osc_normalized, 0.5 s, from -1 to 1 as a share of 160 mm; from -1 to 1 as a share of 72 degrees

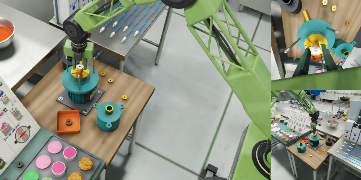R 920 3 209, 0 0 -100, -91 -41 0, 34. Base. Camera 417 723 1190, 19 -59 -78, -88 -45 12

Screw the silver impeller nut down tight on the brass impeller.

[0.000, 0.000, 0.000, 0.000, 0.001, 0.549, 0.35, 0.000, 0.000, 0.000]
